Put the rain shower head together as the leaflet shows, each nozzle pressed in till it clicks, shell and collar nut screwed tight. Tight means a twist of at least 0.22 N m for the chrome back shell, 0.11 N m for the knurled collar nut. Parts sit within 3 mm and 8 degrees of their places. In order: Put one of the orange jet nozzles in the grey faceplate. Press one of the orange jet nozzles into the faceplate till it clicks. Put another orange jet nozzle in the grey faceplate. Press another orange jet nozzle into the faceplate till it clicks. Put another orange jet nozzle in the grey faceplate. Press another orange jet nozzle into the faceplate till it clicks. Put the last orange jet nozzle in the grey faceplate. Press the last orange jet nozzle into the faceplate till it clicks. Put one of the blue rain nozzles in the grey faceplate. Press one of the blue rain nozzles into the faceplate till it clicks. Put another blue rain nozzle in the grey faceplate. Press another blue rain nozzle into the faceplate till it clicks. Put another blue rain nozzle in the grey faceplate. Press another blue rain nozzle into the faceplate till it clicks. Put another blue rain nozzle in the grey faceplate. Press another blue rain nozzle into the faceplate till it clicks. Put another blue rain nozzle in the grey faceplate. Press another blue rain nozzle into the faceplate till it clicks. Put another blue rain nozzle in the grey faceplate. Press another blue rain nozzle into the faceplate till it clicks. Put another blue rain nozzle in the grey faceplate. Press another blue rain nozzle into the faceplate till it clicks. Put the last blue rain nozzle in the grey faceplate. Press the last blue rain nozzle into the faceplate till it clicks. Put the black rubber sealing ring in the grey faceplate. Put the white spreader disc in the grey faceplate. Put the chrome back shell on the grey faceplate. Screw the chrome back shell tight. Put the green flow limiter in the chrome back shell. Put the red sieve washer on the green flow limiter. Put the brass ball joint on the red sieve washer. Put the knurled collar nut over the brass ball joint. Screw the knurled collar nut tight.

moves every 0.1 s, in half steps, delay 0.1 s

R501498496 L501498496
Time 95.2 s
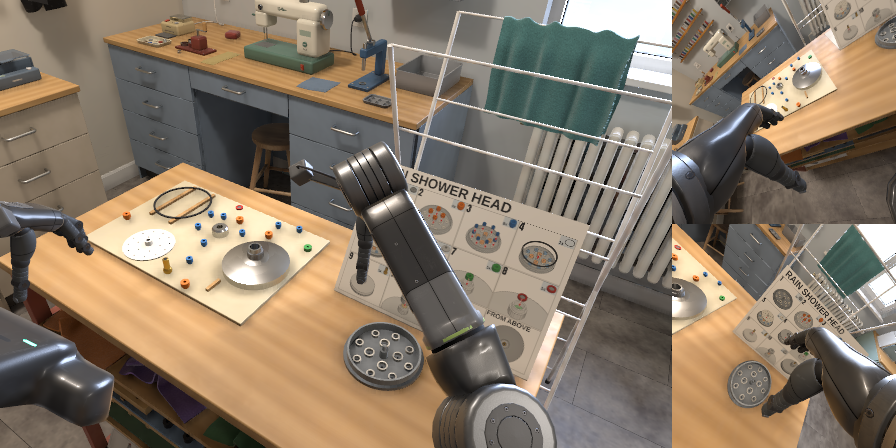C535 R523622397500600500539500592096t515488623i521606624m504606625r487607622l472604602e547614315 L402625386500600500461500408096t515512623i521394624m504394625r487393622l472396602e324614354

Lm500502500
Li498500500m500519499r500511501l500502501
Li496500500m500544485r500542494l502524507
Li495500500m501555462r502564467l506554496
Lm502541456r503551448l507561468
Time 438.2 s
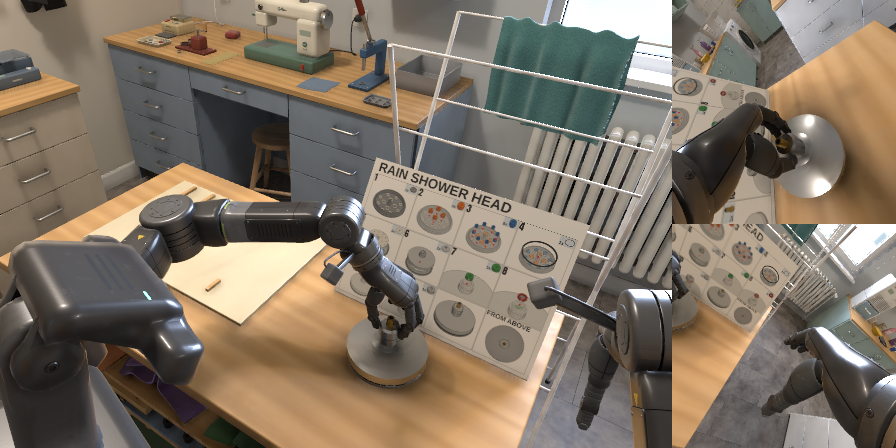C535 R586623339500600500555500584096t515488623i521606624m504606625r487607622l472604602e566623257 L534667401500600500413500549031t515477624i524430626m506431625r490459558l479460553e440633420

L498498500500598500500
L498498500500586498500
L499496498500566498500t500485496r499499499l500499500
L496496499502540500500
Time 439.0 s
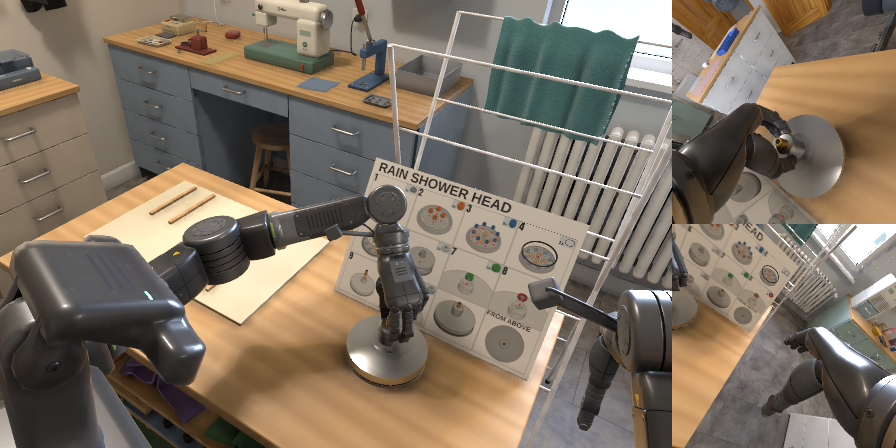C535 R586623339500600500555500584096t515488623i521606624m504606625r487607622l472604602e566623257 L534667400501600499471501596032t514477624i524430626m506431625r490457556l478458551e456634411

Lt501496499i500503499m500501499
L498498500500498500500t501500500i500499500m499500500r500501500
L498498500500496500500t500501500m499499500
L498498501500494500500t500501500i500498500m499498500
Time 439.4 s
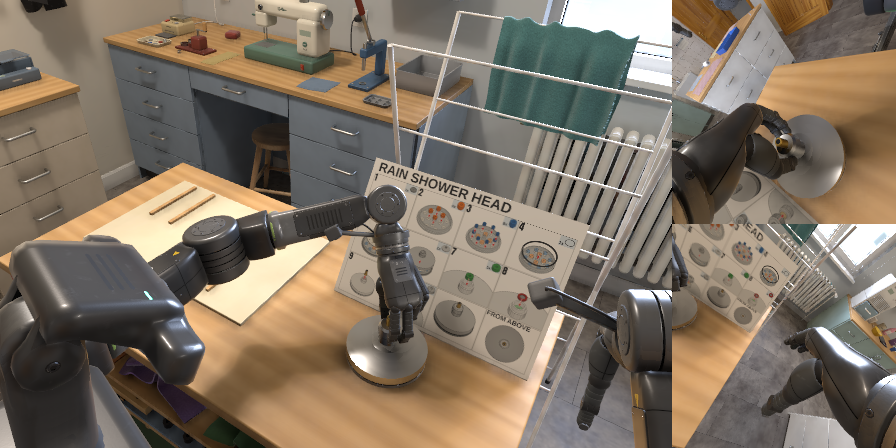C535 R586623339500600500555500584096t515488623i521606624m504606625r487607622l472604602e566623257 L534667400501600500469501595035t515479624i524429626m506430625r490458556l478458551e456634412

L498498501500484500500t500502500i500498500m500498500e487496509
L496498499500470500500t500503500i500496500m500496500
L496496499500444500500t500505500i500494500m500494500r500501502l501502502
L496498501500416500500t500503500r500502506l500501503
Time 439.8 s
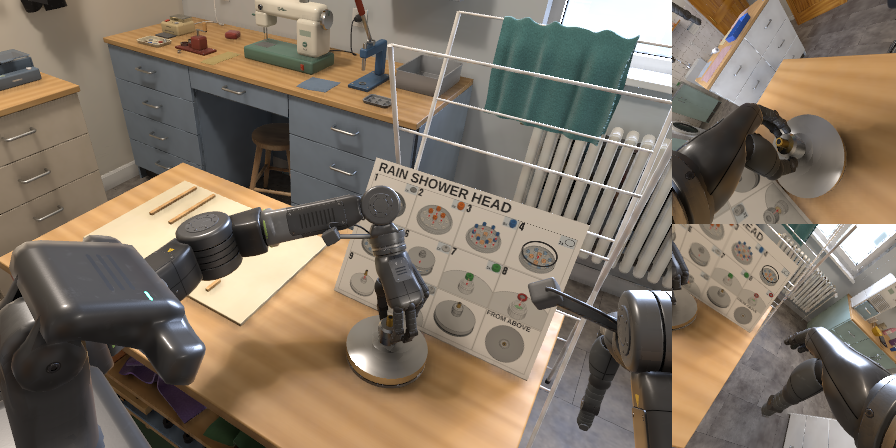C535 R587623339500600500555500584096t515488623i521606624m504606625r487607622l472604602e566623257 L534667400500600500449500586042t515482624i524425626m506426625r490458557l478458551e450634416

L496498501500404498500m501497501r500500505l500501504e420488538
L496498499499404498500i499500500r500501503l500501503
L499498498499404498500r500500502l501502504
L499498498498406500500r500500502l501501504
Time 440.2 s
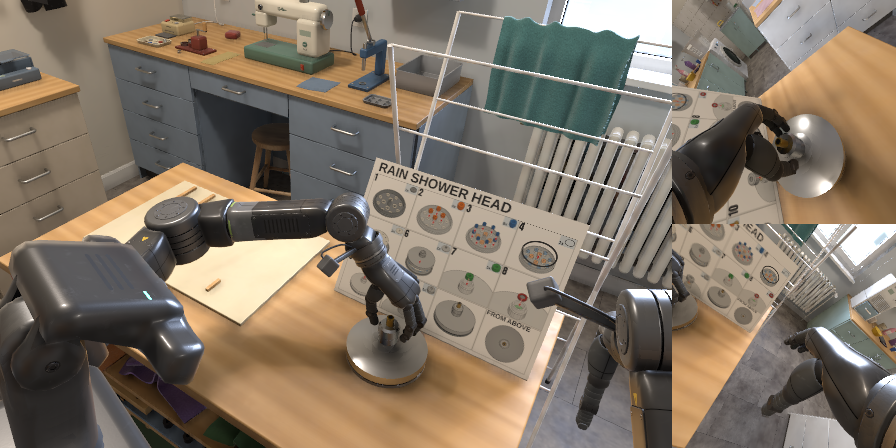C535 R586623339500600500555500584096t515488623i521606624m504606625r487607622l472604602e566623257 L534667400500600500403500526046t514484624i523423626m507423626r490460562l478461557e436630422

L499496498498408500500r500500502l501501503
L498496500500408500500r500500502e508474494
L498496500500408500500r500500502l500500501
L498498500500402500500r500500502
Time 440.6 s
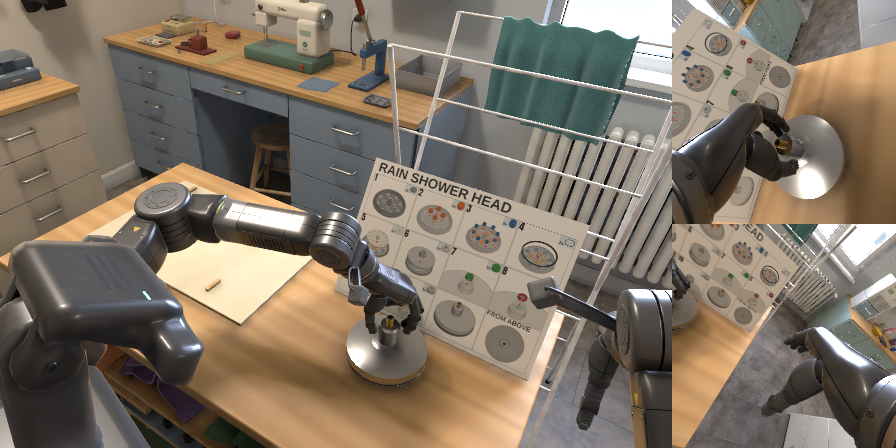C535 R586623339500600500555500584096t515488623i521606624m504606625r487607622l472604602e566623257 L534667401500600500408500461046t515484624i523423626m507423626r490459565l479461559e436624421

L498498500500396500500
L499498498500394500500
L498496500500394500500e581468450
L498498500500394500500
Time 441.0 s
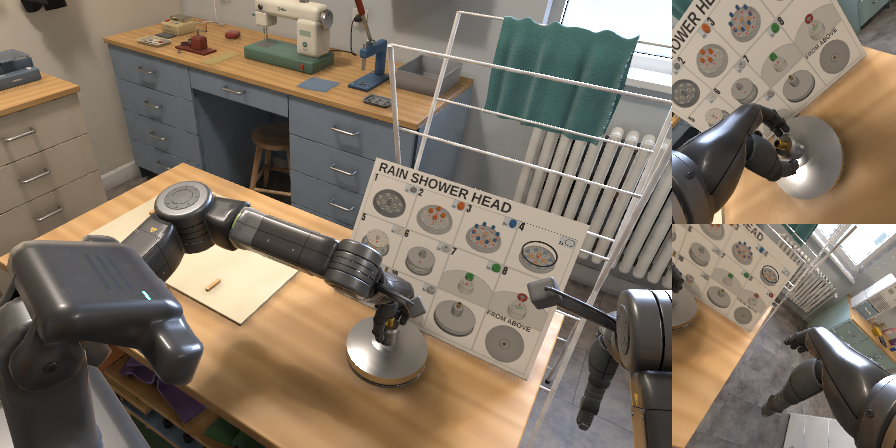C535 R587623339500600500555500584096t515488623i521606624m504606625r487607622l472604602e566623257 L534667401501600500459500409046t515484624i523423626m507423626r490460566l478461560e449619414

L498496500500396502500
L497500497500432502500
L496500499500472502500
L494498500500494502500
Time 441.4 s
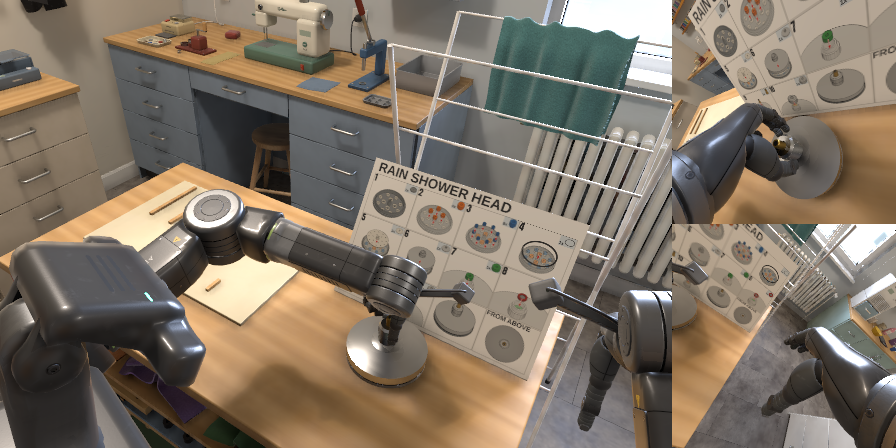C535 R587623339500600500555500584096t515488623i521606624m504606625r487607622l472604602e566623257 L534667401501600500498500400046t515484624i523423626m507423626r490460566l478461560e460618406

hold
hold
hold
hold
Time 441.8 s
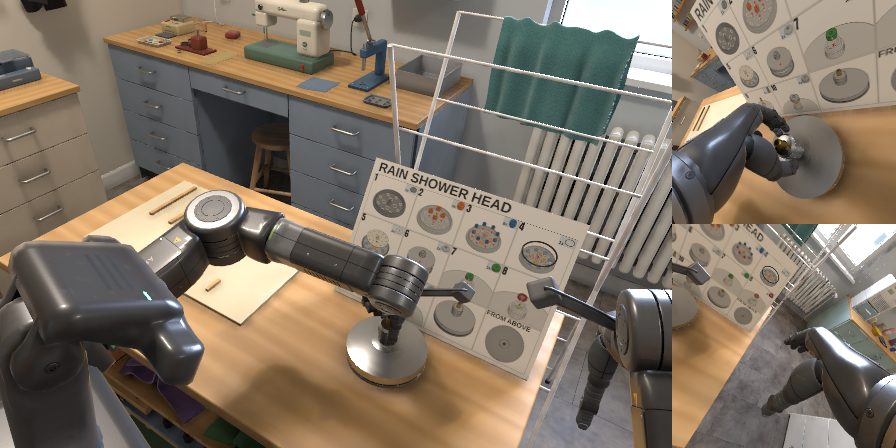C535 R586623339500600500555500584096t515488623i521606624m504606625r487607622l472604602e566623257 L534667400500600500498500400046t515484624i523423626m507423626r490460566l478461560e460618406

L498498501500502500500t500495500i500505500m500506500
L496496501
L496494499500504500500t500495500i500506500m500506500
L496496499500508500500t500496500i500506500m500506500
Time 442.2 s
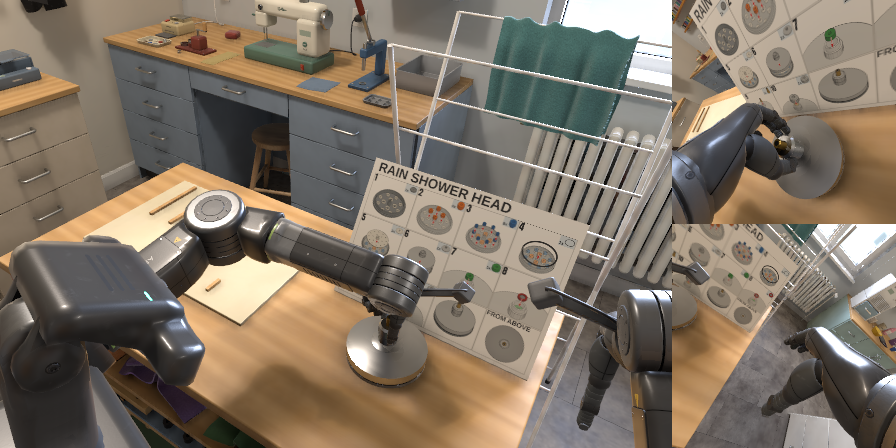C535 R586623339500600500555500584096t515488623i521606624m504606625r487607622l472604602e566623257 L534666400500600500496500400036t515479624i523429626m507429626r490460566l478461560e460618406

L496498499500520500500t500496500i500506500m500506500e487496509
L498502500500536500500t500501500i500506500m500501499
L498502500500564500500t500496499i500502499m500504498e452498533
L496502499500588500500t501489498i500504499m500506498r500500498l501500498
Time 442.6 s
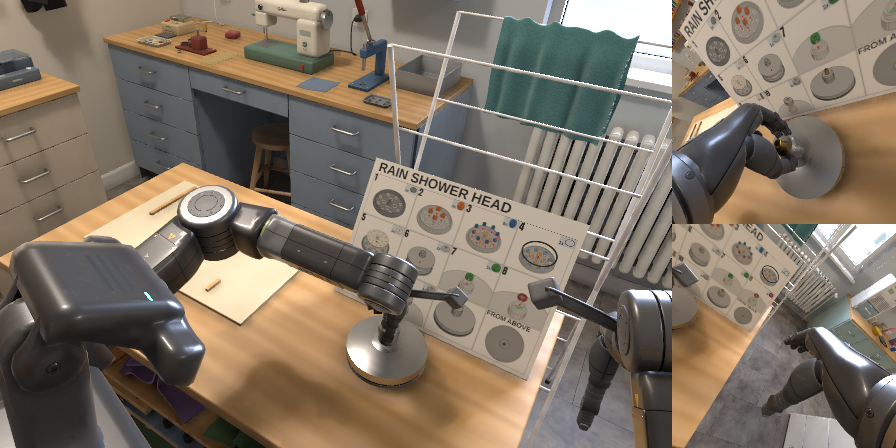C535 R587623339500600500555500584096t515488623i521606624m504606625r487607622l472604602e566623257 L534667400500600500463500407034t515480625i524432626m507431625r490460566l478461560e455617410

L496500501500600498500t501482496i499506498m499508498r500500497
L496498501500604498500t501482496i499507498l501500497e423520544
L496498501500604500500t500482496i499508498m500508497r500500497
L496498501500602500500r500500497l501500497
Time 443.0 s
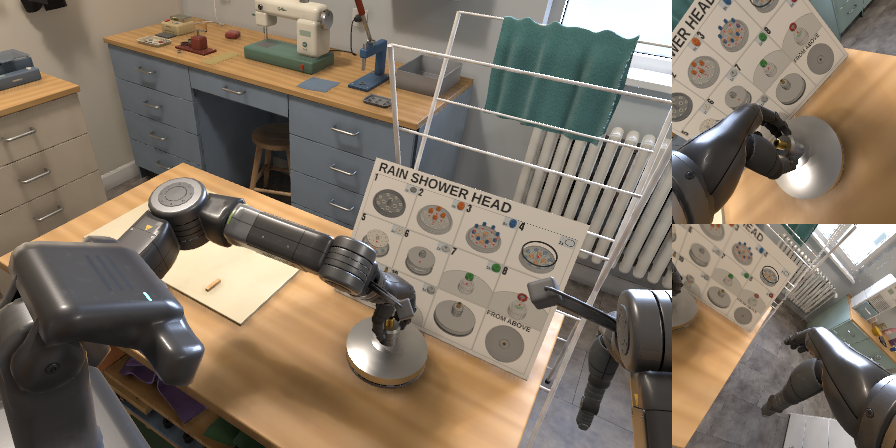C535 R586623339500600500555500584096t515488623i521606624m504606625r487607622l472604602e566623257 L534667400500600501415500448032t516478624i524432625m506431626r490460563l479461557e440621419

L498498501499598498500
L498498501499594498500r500500497l500500498
L497498503498594500500t500483496l500500498
L499498504500594500500
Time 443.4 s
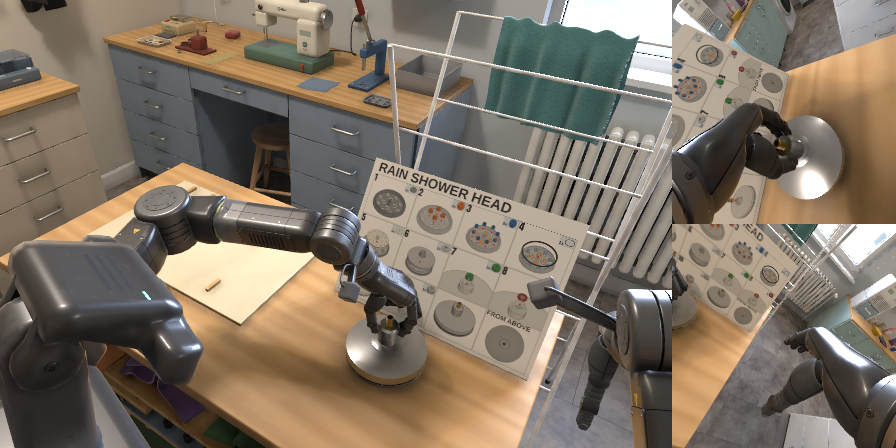C535 R586623339500600500555500584096t515488623i521606624m504606625r487607622l472604602e566623257 L534667400500600501401500515032t516478624i524432625m507431625r490460559l479461554e434628422

L500498502500596498500r500499498l500499498e533532490
L498498500499600498500
L498498500498602500500
L499498498500604500500r500499498l500499499
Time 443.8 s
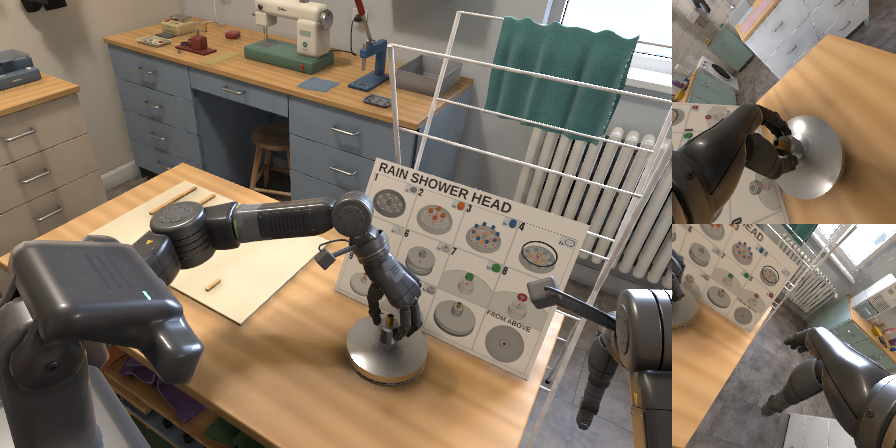C535 R586623339500600500555500584096t515488623i521606624m504606625r487607622l472604602e566623257 L534667401501600500441501581032t516478624i524432625m507431625r490459558l479460552e445634418

L499498498500590500500
L499496498500570500500
L497496497500542500500t499483496r499498499l500499499
hold
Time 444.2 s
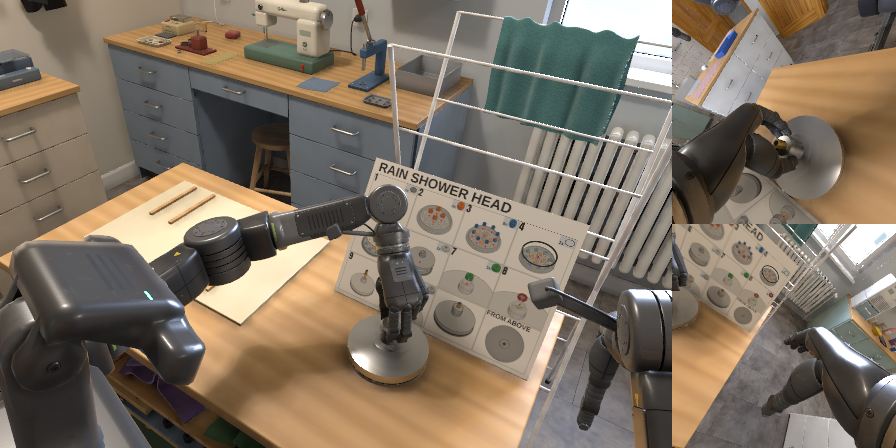C535 R587623339500600500555500584096t515488623i521606624m504606625r487607622l472604602e566623257 L534667400501600499479501598032t515478624i524432625m507431625r490458556l478459551e459634410

L496496501502504500500t500485497i499506498m499507498
Lt500488498i499505499m499506499
hold
Lt501489498
Lt500495499i500503499m500503499
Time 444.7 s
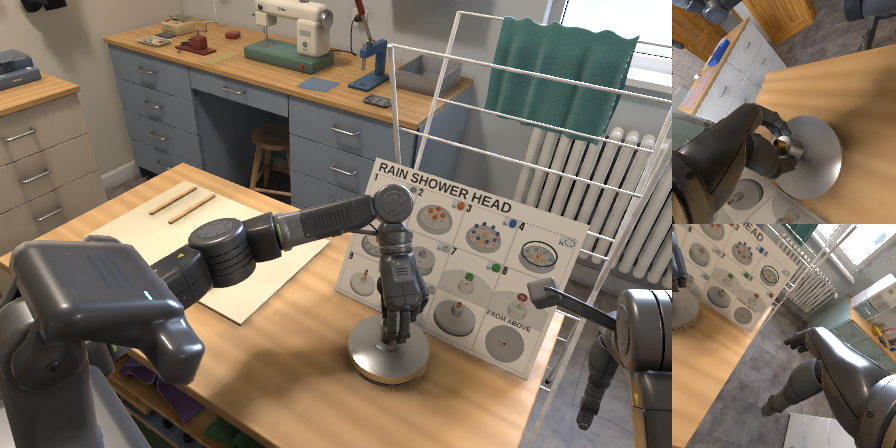C535 R586623339500600500555500584096t515488623i521606624m504606625r487607622l472604602e566623257 L534667400501600500481501598033t514479624i524432625m506430626r490457556l478458551e459633409

L496498499500498500500t500500499i500500499m500500499
L496498499500496500500t500501500i500499500m500499500e498494501
L496498499500494500500t500501500i500498500m500498500
L498496500500484500500t500502500i500497500m500497500
L498498500500472500500t500503500i500496500m500496500
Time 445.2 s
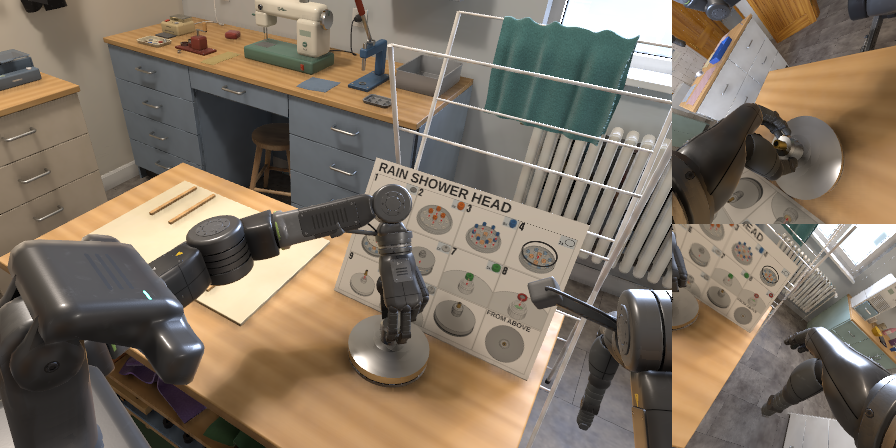C535 R586623339500600500555500584096t515488623i521606624m504606625r487607622l472604602e566622257 L534667400501600500475500597037t514481624i524430625m506428626r490457556l478458551e458633410

L496498501500446500500t501505500i500493500m500494500r500501502l500501501
L496500501500418500500t501503500r500502506l501502505e422506546
L496498501498400500500t501501500r500502504l500502504
L496496499499398498500r500502507l501501506
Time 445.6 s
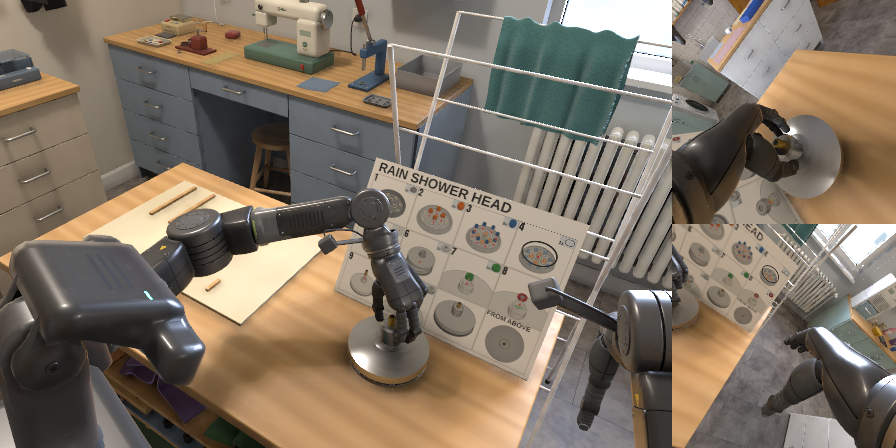C535 R586623339500600500555500584096t515488623i521606624m504606625r487607622l472604602e566623257 L534667401500600500430500571047t515485624i524423625m506423626r490459560l478460554e444633419

L496496499499400498500t500499500e438470524
L498496500500404498500r500501505l501500504
L498498500499408498500
L499498498498410500500r500500501
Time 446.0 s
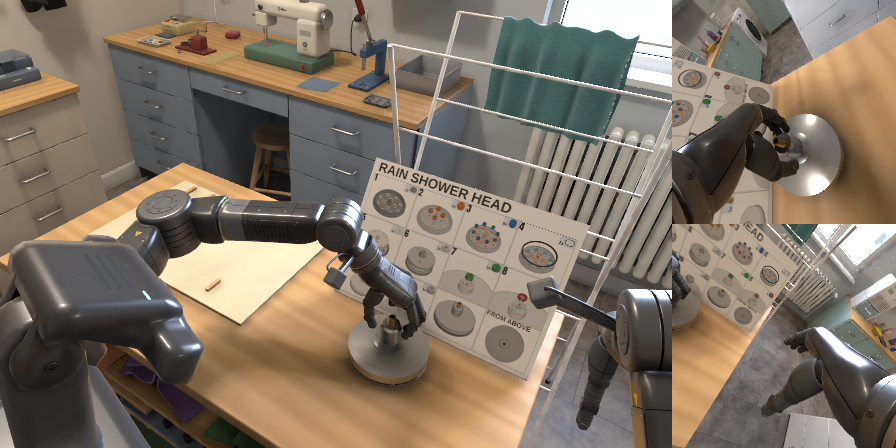C535 R586623339500600500555500584096t515488623i521606624m504606625r487607622l472604602e566623257 L534667401501600501401500510046t515484624i524423625m506422626r490460566l479461559e434626422

L499498498498408500500e521484491
L499496498500404500500m500500499
L498498500500396500500
L500496500500392500500
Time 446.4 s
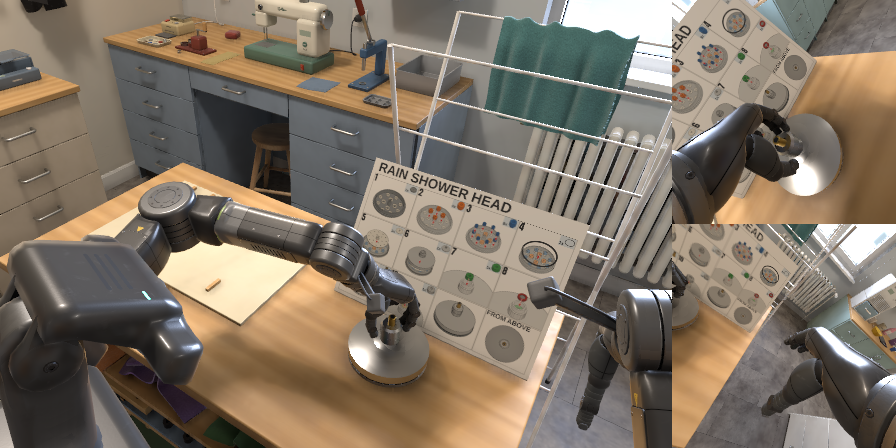C535 R586623339500600500555500584096t515488623i521606624m504606625r487607622l472604602e566623257 L534667400501600500423500436046t515484624i524423625m506423625r490460566l479461559e440622419

L499498498500390500500e580470454
L498498500500390502500e584470445
L498496500500390502500
L496498499500416502500
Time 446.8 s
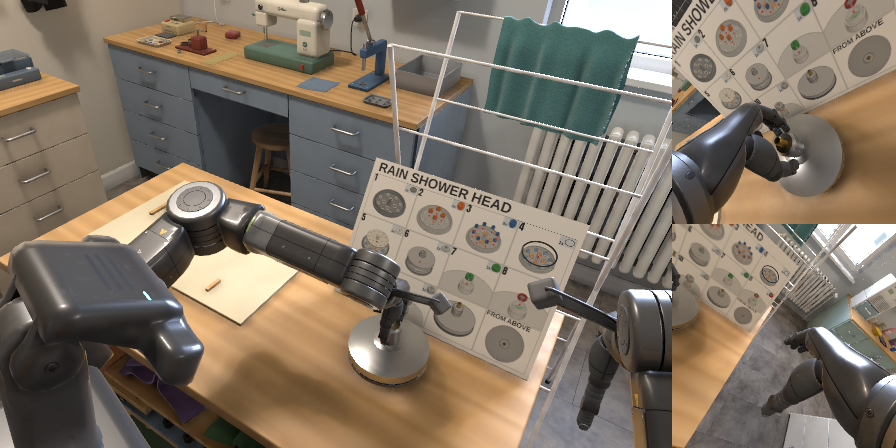C535 R586623339500600500555500584096t515488623i521606624m504606625r487607622l472604602e566623257 L534667400501600500480500402046t515484624i524423625m506422625r490460566l479461559e456618409

L494500499500458502500
hold
L496498499
hold
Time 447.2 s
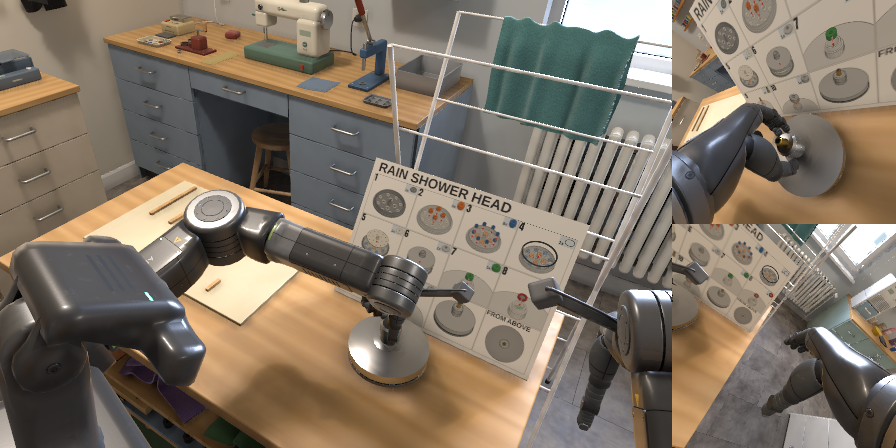C535 R586623339500600500555500584096t515488623i521606624m504606625r487607622l472604602e566623257 L534667401501600500498500400046t515484624i524423625m506422625r490460566l479461559e460618406

Lt500495500i500505500m500504500
L498496501500502500500
L497496503500504500500t500495500i500505500m500504500
L497496503500506500500t500496500i500505500m500504500
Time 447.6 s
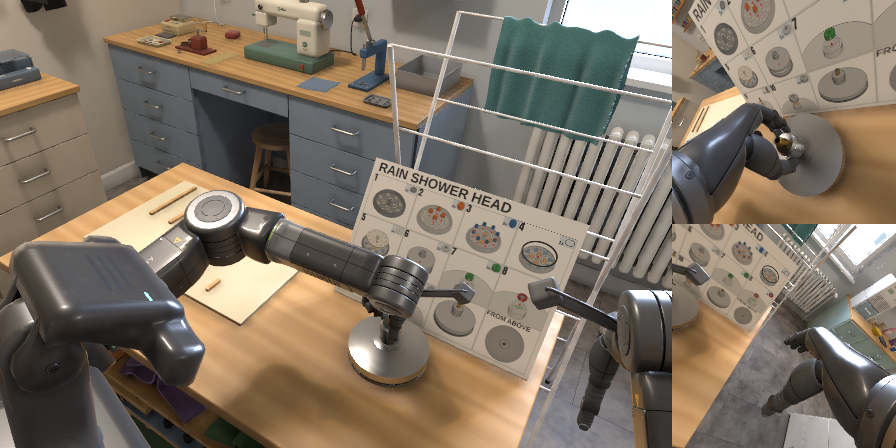C535 R587623339500600500555500584096t515488623i521606624m504606625r487607622l472604602e566623257 L534667401500600500497500400038t515479624i524427625m506426625r490460566l479461559e460618406

L498498500500514500500t500496500i500505500m500504500e493494504
L498502500500528500500t500501500i499500500m500504500
L498502500500550500500m500504500
L496502499500576500500t500496500i499503500m500501500
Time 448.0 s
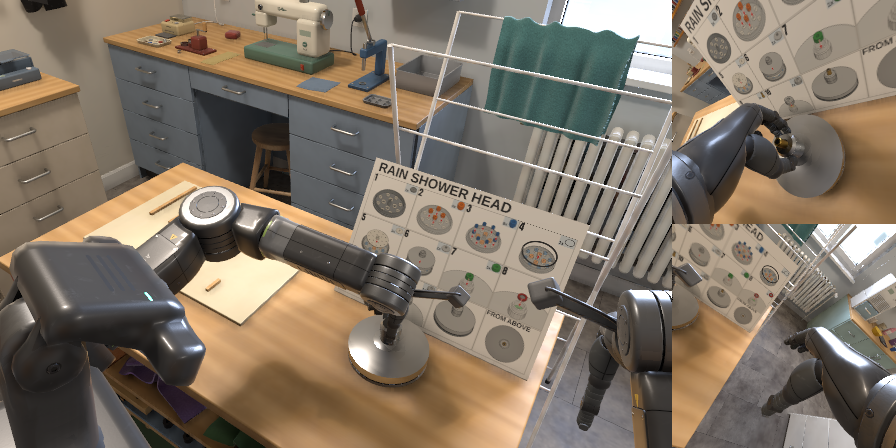C535 R587623339500600500555500584096t515488623i521606624m504606625r487607622l472604602e566623257 L534667401500600500469500405036t515480624i523428625m506431625r490460566l479461559e456618409

L496500499500592498500t500489498i500506499m500503499r500499498l500500498e429508546
L496498501500598498500t501486497i500508498m500503498r500500497
L496496499500598500500t501487497i499509498m500505498r500500497l501500497
L498498500500598500500t501487497i499510498m500506498r500500497e438526532
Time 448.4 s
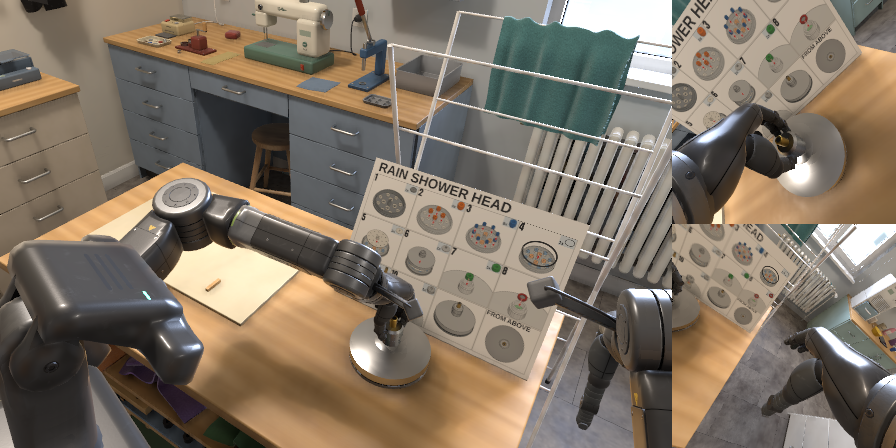C535 R586623339500600500555500584096t515488623i521606624m504606625r487607622l472604602e566623257 L534668401500600501420500440031t515476624i524429625m506431624r490460563l479461557e442621418

L498496500499596498500t501486497r500500497l501499498
L498496501499594498500r500500497l500500498
L498496501499594498500r500500497l500500498
L498496501500592500500
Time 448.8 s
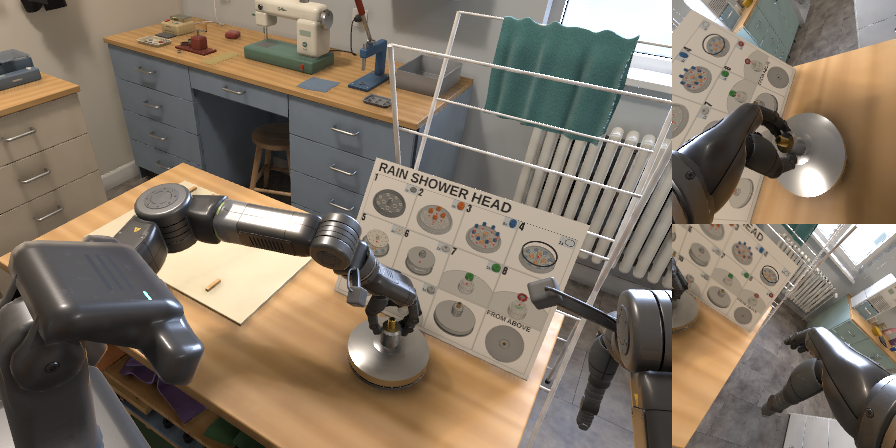C535 R586623339500600500555500584096t515488623i521606624m504606625r487607622l472604602e566623257 L534668401500600500401500512031t516476624i524429626m506432624r490460560l479460554e434627422

L498496501500590500500r500499497l500499498
L498496500500594500500
L498496500500598498500e559522478
L498496500500600498500m500504499r500499499l500499498
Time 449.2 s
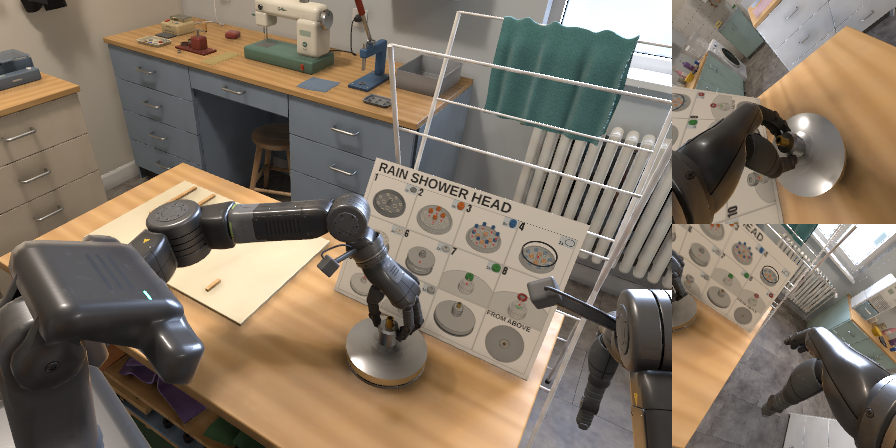C535 R586623339500600500555500584096t515488623i521606624m504606625r487607622l472604602e566623257 L534668401501600500430500572031t516476624i524429626m506432624r490459557l478459552e442634420

L498496500500590500500
L499496498500574500500
L497496497500550500500r499499499
L496496499500524500500t500488497
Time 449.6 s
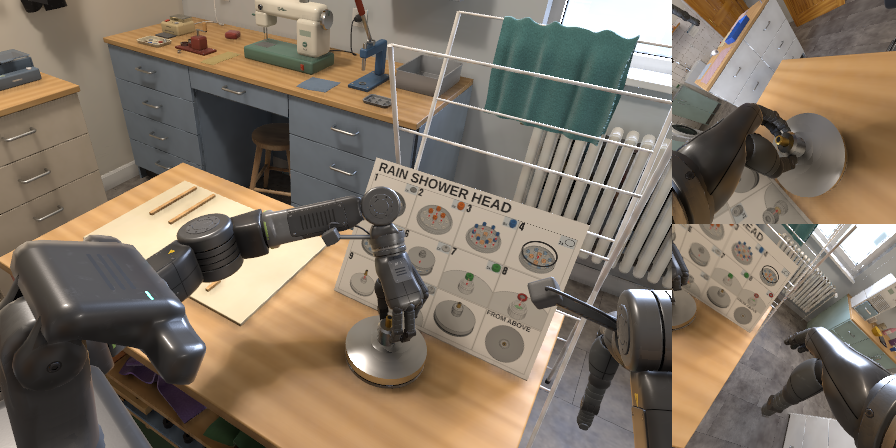C535 R587623339500600500555500584096t515488623i521606624m504606625r487607622l472604602e566623257 L534668401501600499467501595031t516476624i524429626m506432625r490458557l478458551e455634412

Lt500489498i499508498m500503499r500499499
Lt500491498m500502499
hold
hold
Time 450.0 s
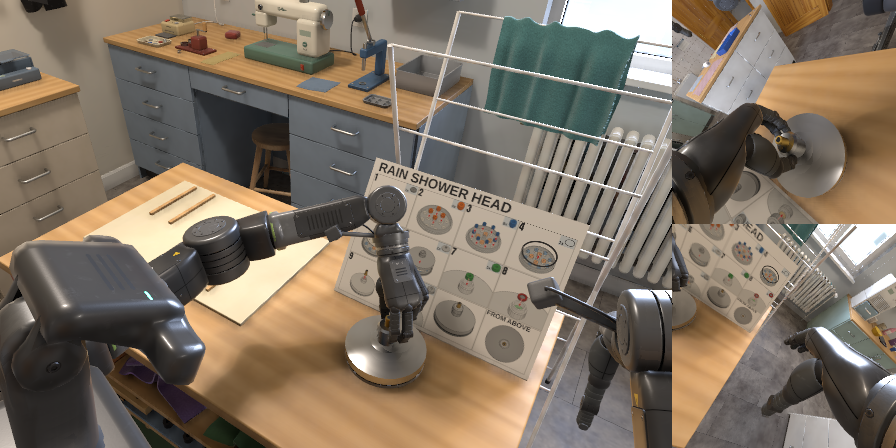C535 R586623339500600500555500584096t515488623i521606624m504606625r487607622l472604602e566623257 L534668401501600499470501595032t515477624i524429625m506432625r490457556l478458551e456634411

Lt501494499i499504499m500502500
L498496500502498500500t500499500i500501500m500501500
L496496499500496500500t500501500i500499500m500499500
L496496499500492500500t500501500i500498500m500498500
L496498501500480500500t500501500i500498500m500497500
L496498501500464500500t500502500i500497500m500497500e466500522
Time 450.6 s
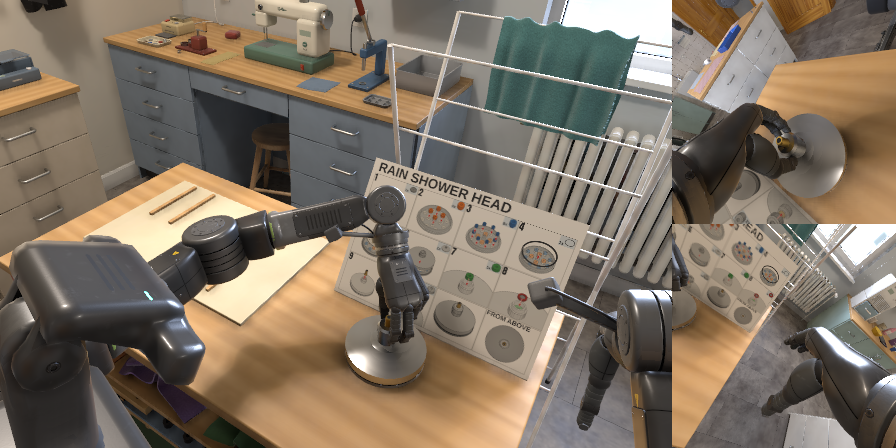C535 R587623339500600500555500584096t515488623i521606624m504606625r487607622l472604602e566623257 L534667401500600500463500593036t515479625i524427626m506429625r490457556l478458551e454634413

L496500501500436498500t500506500i500495500m500494500r500501502l500501502
L498498501500410498500r500501504l500501503
L496498499498402500500t500503500m500496500r500503505l501502506e423484534
L496496499498402500500r500501506l500500504
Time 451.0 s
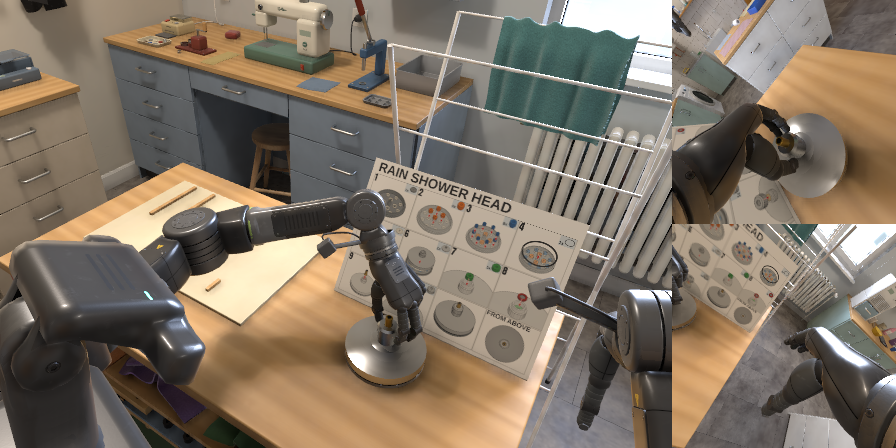C535 R586623339500600500555500584096t515488623i521606624m504606625r487607622l472604602e566623257 L534668401500600501425500566046t515484625i524423626m506424625r490459559l478459553e440633420

L498498500499406498500l500500502
L499498498499408498500r500499503l500500502
L499498498498408500500r500500502
L499496498500408500500r500500502e517482492
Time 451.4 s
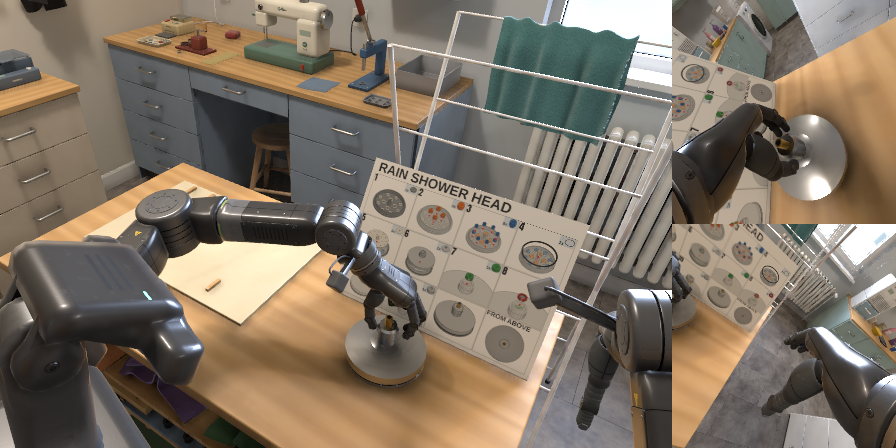C535 R586623339500600500555500584096t515488623i521606624m504606625r487607622l472604602e566623257 L534668401500600500400500496047t515484625i524422626m506423625r490459564l478460557e434625422

L499496498500408500500l500500502
L498498500500402500500r500500501
L500498500500396500500
L498498500500394500500l501501501e577470457
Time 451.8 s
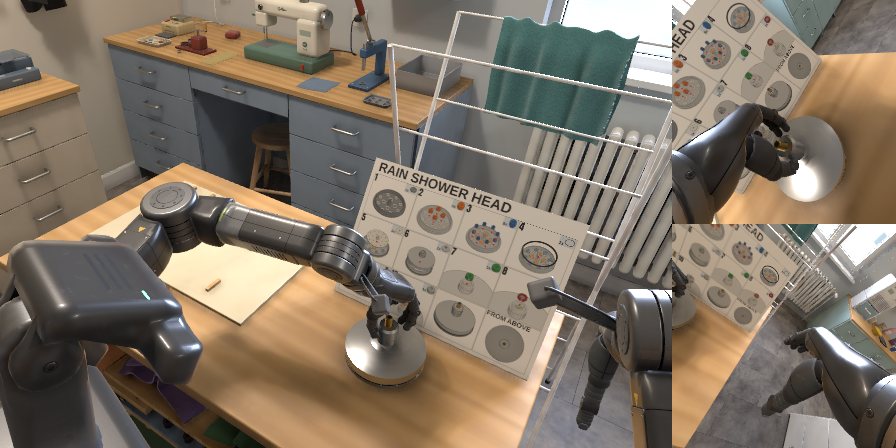C535 R586623339500600500555500584096t515488623i521606624m504606625r487607622l472604602e566623257 L534667401501600500420500440047t515484625i524422626m506423625r490459566l478460559e443622418

L498498500500394500500e581468448
L498496500500394502500
L496496499500406502500
L496500499500444502500
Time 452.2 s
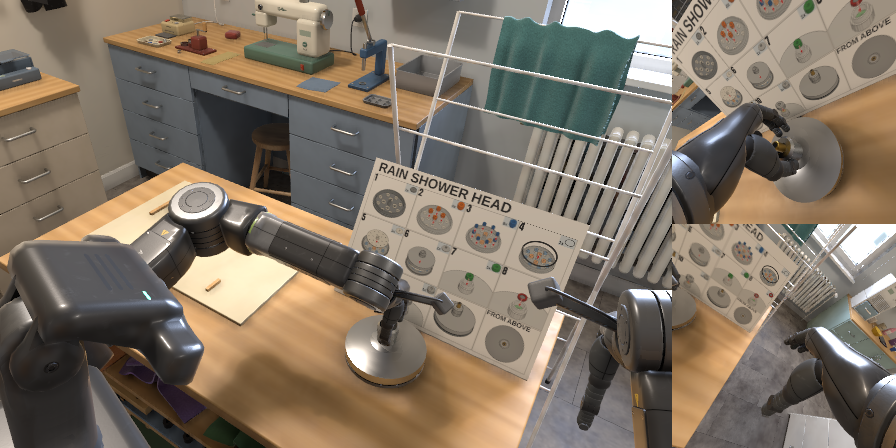C535 R587623339500600500555500584096t515488623i521606624m504606625r487607622l472604602e566622257 L534667401501600500489500401047t515484625i524422626m506423625r490460566l479461560e458618408

Le518494484
hold
hold
L496498499t500496500i500504500m500503500
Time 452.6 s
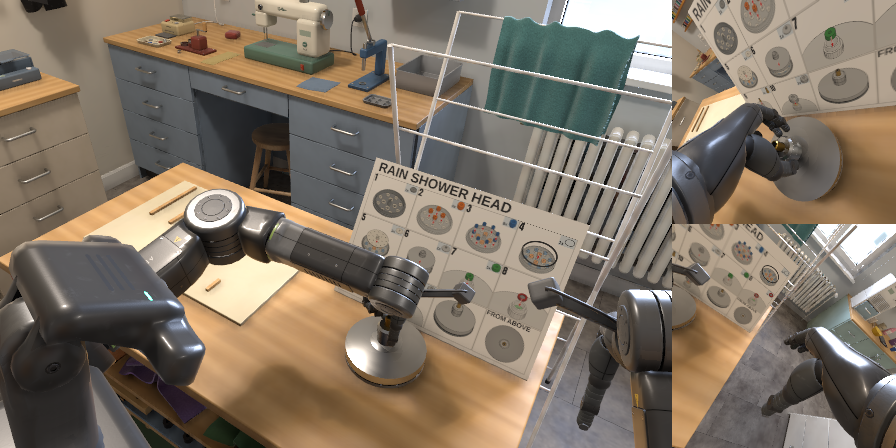C535 R586623339500600500555500584096t515488623i521606624m504606625r487607622l472604602e566623257 L534667401500600500498500400047t515484625i524422626m506423625r490460566l479461560e460617406

L495496497t500495500i500505500m500504500
L493496496500502500500t500495500i500506500m500504501
L492496498500506500500t500495500i500506500m500504501
L494496500500512500500t500495500i500506500m500505500
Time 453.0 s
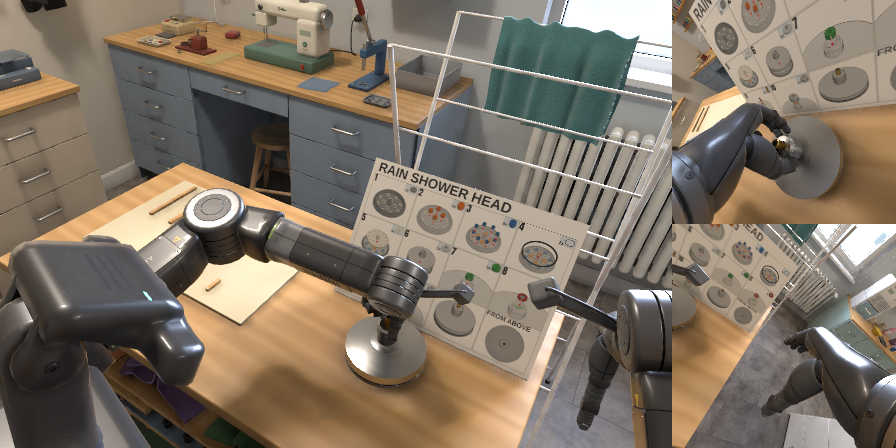C535 R587623339500600500555500584096t515488623i521606624m504606625r487607622l472604602e566623257 L534667400500600500497500400037t515479625i524428626m506427625r490460566l479461560e459617406

L496496501500522500500t500499500i500506500m500506500
L498500500500540500500t500497499i499502499m500502499
L498504500500566500500t500488497i499505498m500505498r500500499l500500498
L496510499500584500500t501479495i499508498m500508497r500500497
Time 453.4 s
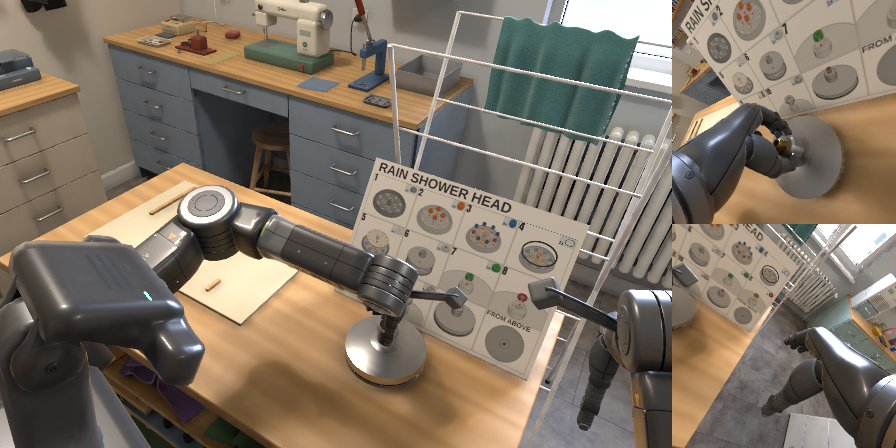C535 R586623339500600500555500584096t515488623i521606624m504606625r487607622l472604602e566623257 L534667400500600500468500405033t515478624i524431625m506430625r490460566l479461559e454618411

L496512501500594500500t502476493i499511497m500510496l501500497
L496512501498596500500r500500497
L496512501498596500500t501477494m499510497r500500497l501499497
L496512501500596500500
